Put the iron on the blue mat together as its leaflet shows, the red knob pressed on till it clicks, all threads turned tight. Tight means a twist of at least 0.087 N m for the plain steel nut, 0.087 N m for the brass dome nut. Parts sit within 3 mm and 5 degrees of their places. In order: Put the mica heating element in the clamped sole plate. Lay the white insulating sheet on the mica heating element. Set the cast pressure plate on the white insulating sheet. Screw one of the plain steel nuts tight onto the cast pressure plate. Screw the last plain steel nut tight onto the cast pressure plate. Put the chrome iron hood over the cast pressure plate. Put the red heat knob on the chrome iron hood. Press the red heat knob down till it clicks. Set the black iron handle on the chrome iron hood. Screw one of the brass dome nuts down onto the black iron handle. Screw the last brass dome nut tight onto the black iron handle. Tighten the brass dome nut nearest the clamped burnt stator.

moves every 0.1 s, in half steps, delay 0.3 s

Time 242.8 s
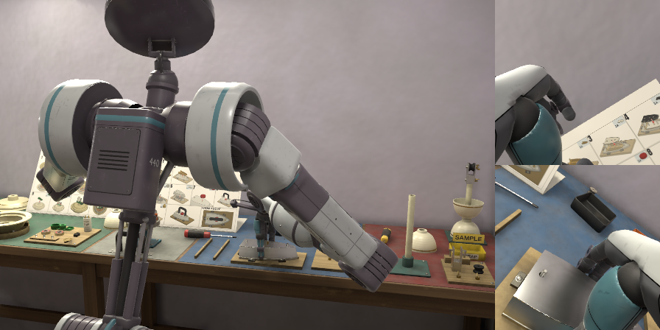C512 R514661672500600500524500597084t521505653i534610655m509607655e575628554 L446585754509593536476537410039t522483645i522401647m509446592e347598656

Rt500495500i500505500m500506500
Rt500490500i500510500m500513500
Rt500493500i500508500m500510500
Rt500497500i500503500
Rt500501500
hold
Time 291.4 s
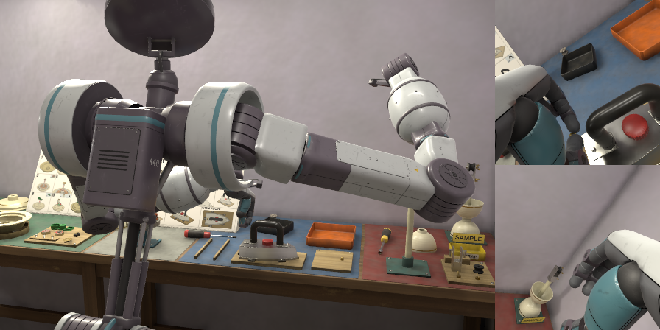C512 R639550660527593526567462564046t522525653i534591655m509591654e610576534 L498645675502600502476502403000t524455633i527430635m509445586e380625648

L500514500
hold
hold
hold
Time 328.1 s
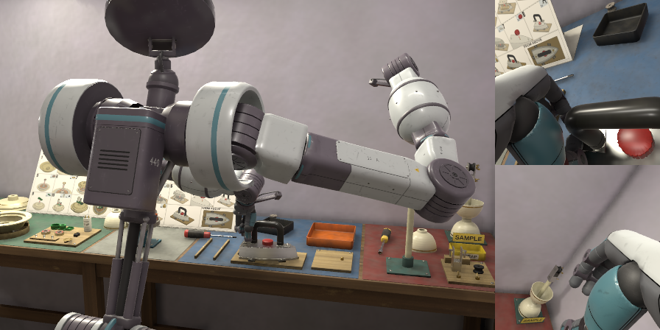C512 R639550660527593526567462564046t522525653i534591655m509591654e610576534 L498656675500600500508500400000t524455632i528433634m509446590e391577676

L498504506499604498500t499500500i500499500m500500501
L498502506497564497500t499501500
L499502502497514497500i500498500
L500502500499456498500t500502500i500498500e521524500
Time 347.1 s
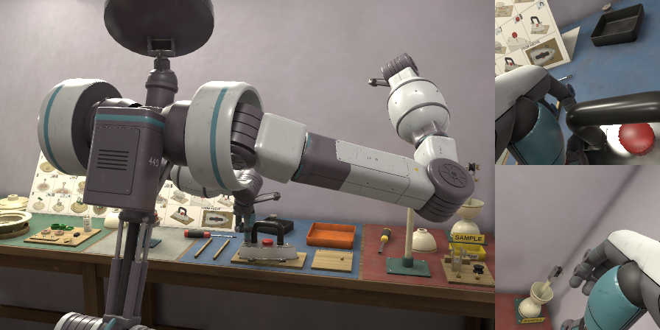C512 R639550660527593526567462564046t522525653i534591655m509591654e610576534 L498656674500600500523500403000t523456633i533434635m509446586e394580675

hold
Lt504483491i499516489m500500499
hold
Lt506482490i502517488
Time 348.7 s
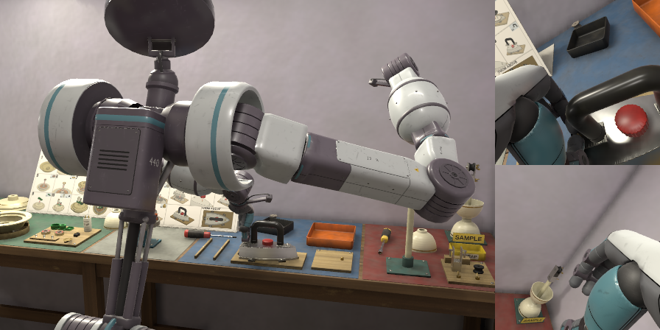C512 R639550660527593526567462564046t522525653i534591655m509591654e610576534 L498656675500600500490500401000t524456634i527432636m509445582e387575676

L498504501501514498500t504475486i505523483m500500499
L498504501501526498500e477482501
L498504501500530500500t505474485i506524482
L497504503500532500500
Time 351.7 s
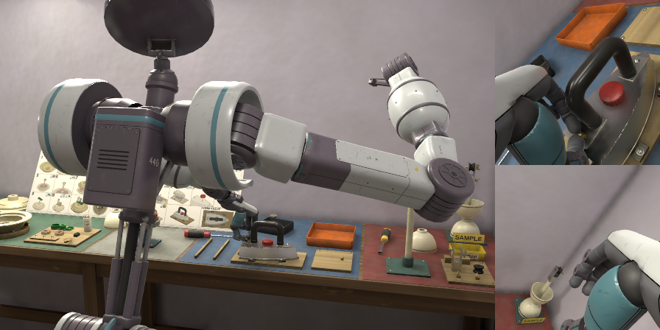C512 R639550660527593526567462564046t522525653i534591655m509591654e610576534 L497656676501600499451499413000t524457634i528431636m509445579e375567676

L502500494501414502500t500495499i500504499m499501513e586550492
L502502494501444502500t500492499i501506499
L502502499501478502500
L499502502501496502500t500495500i501505500
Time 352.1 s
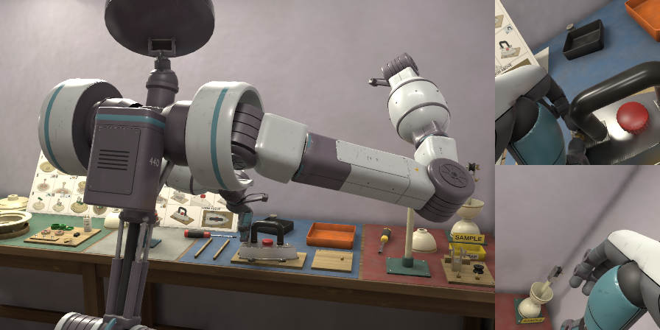C512 R639550660527593526567462564046t522525653i534591655m509591654e610576534 L498656675501600499507499400005t524461634i527425636m509446584e391579675

L498502501501502502500t501498499i500502499
Lt502487493i502512493m501500498
Lt504476484i505521484m501500496
Lt505471480i506526480
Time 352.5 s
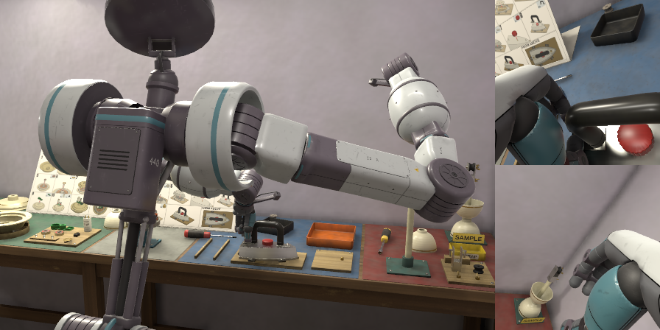C512 R639550660527593526567462564046t522525653i534591655m509591654e610576534 L498656674500600500524500403000t524456634i528432636m508446592e394580675

Lm500500496
L499502502500502500500t505469480i507528479m500500496
L499502502500514500500m500500496
L499502502500524500500m500500496
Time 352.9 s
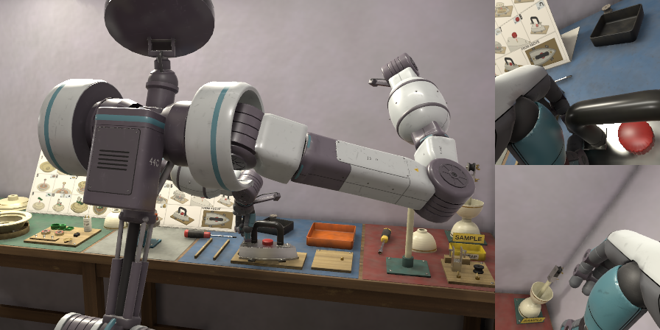C512 R639550660527593526567462564046t522525653i534591655m509591654e610576534 L498656674500600500523500403000t524455634i527431635m509446589e394580675

L499502504500530500500t505470479m500500496
L499502504500532500500e472478504
L499502504500532500500m500500496
L499502502498528499500
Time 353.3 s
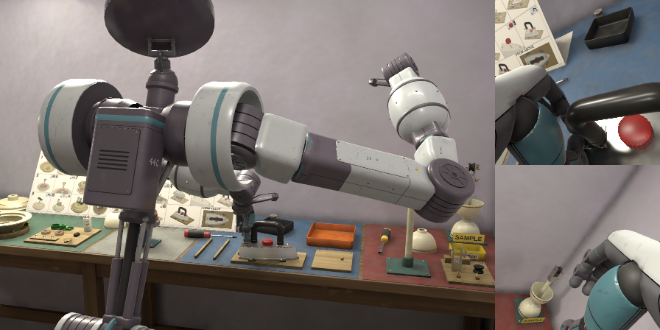C512 R639550660527593526567462564046t522525653i534591655m509591654e610576534 L498656674500600500511500401000t524455634i527432636m509446584e391578675

L499502502498518499500
Lm500498499
hold
hold
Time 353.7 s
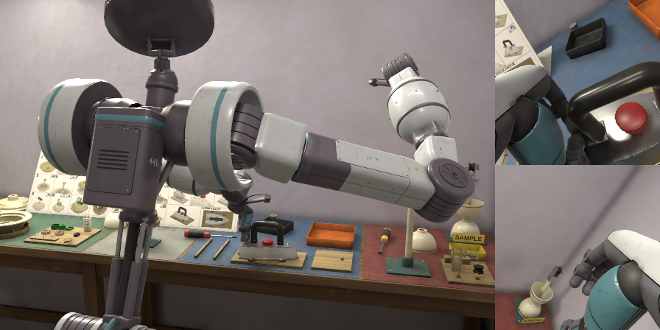C512 R639550660527593526567462564046t522525653i534591655m509591654e610576534 L498656675500600500489500401000t524455634i527432636m509446579e386575676

L499502502501514498500e489488503
L501502502501526498500
L501502504500530500500
L499502504500532500500
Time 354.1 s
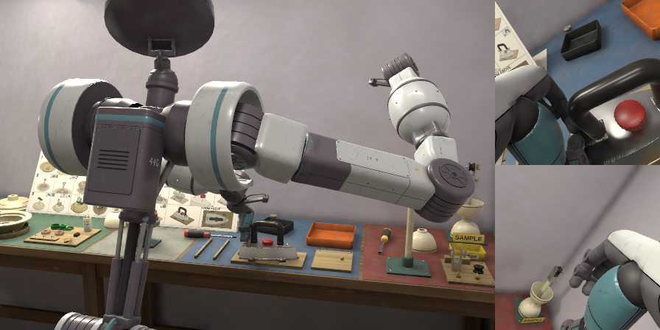C512 R639550660527593526567462564046t522525653i534591655m509591654e610576534 L498656675500600500485500401000t524455634i527432636m509444579e385574676

L499502504500532500500
L499502504500528500500e475480499
L499502502500518500500
hold
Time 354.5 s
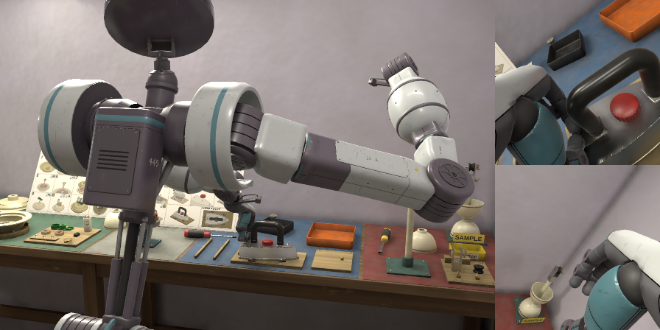C512 R639550660527593526567462564046t522525653i534591655m509591654e610576534 L498656675500600500465500406000t524455634i527432636m509444579e379570677

hold
hold
L499502504500512500500
L499502504500526500500
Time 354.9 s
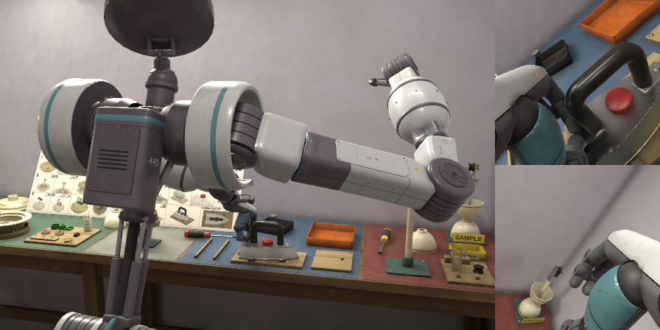C512 R639550660527593526567462564046t522525653i534591655m509591654e610576534 L498656675500600500455500411000t524455634i527432636m509444579e377568677

L499502504500532500500
L499502504500532500500e479480500
L499502504499530498500
L499502504499528498500
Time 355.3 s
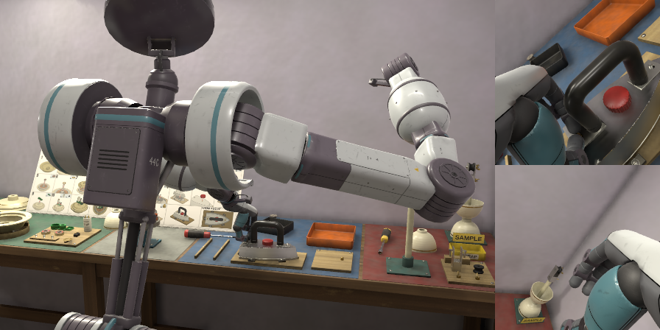C512 R639550660527593526567462564046t522525653i534591655m509591654e610576534 L498656675500600500445500417000t524455634i527432636m509444579e374566676

L499502504500518500500
hold
hold
Lt503476485i505522484
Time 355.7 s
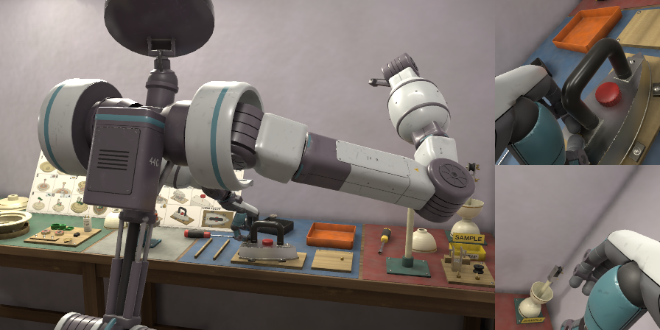C512 R639550660527593526567462564046t522525653i534591655m509591654e610576534 L498656675500600500428500431000t524455634i527432636m509444579e371563676

L499500504500496500500t501491496i502508496
Lt500501500i500499500
L499500504500490500500
L498500501500460500500t500501500e523520501
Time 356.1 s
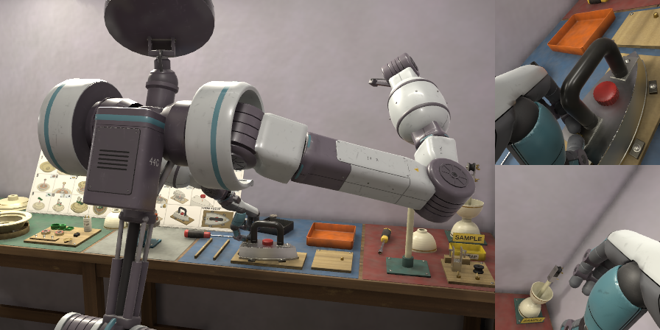C512 R639550660527593526567462564046t522525653i534591655m509591654e610576534 L498656675500600500428500430000t524455634i528432636m509444579e371563676

L499502498500428500500t500502500i500498500
L502502494500412500500t500504500i499496500e568550502
L502500494502410501500t500506500i499493500m500501504
L502498494502410501500t500504499m500502508e587550496
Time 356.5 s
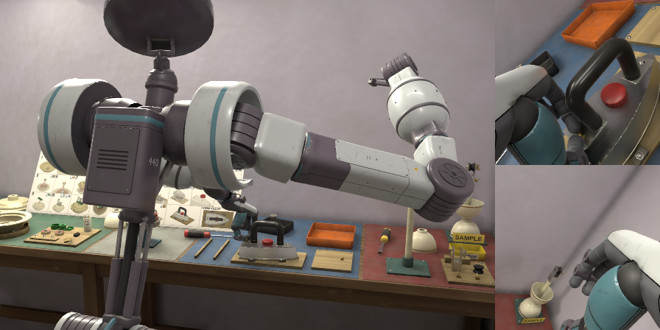C512 R639550660527593526567462564046t522525653i534591655m509591654e610576534 L498656675500600499459499409000t524457634i527430636m509444579e375568676

L502500494501414502500t500495499i501504500m499502513
L501502496501444502500t500492499i501506499
L501504498501478502500
L500502500501496502500t500499500i501506500
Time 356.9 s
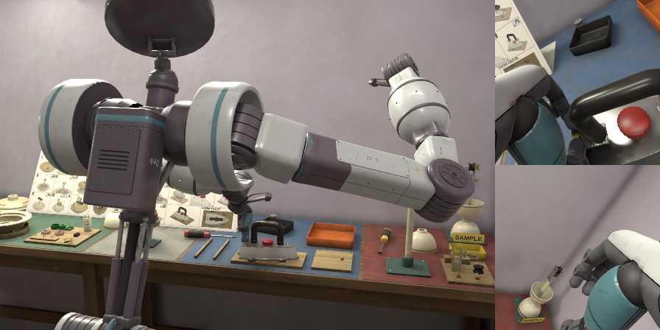C512 R639550660527593526567462564046t522525653i534591655m509591654e610576534 L498656675502600499515499401005t524461634i527425636m509446587e391579675

L500502500501502502500t501494497i501506497m500500499
L499502502t502483490i503515490m501500497
Lt504472482i505523481m501500496
Lt505470480i506526479m500500496
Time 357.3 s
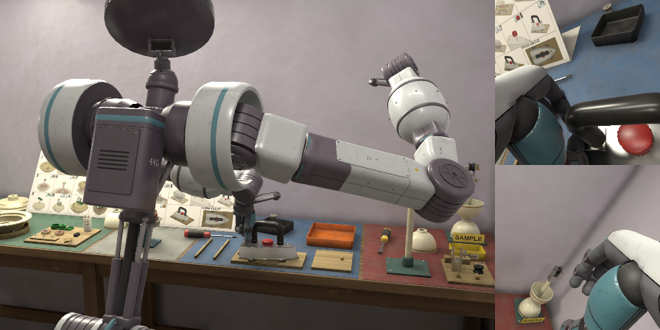C512 R639550660527593526567462564046t522525653i534591655m509591654e610576534 L498656674501600500524500403000t524456634i528432636m508446592e394581675

Lt505469480i506528479m500500496
L499502502500502500500m500500496
L499502502500514500500m500500496
L499502502500526500500i506528478m500500496e480480504
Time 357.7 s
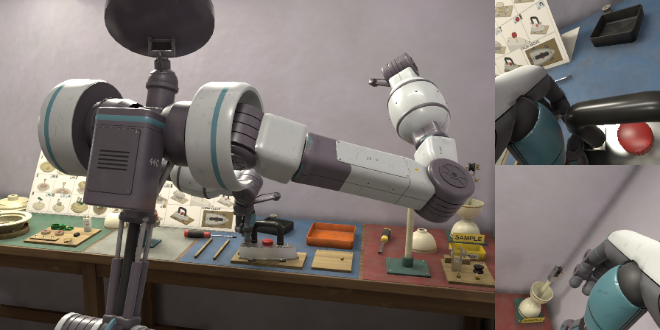C512 R639550660527593526567462564046t522525653i534591655m509591654e610576534 L498656674500600500523500403000t524456634i528432636m509446587e394581675

L499504502500530500500
L499502502500532500500t505469479i506528477m500500496
L499504502498532499500
L499504502498528499500e474480505
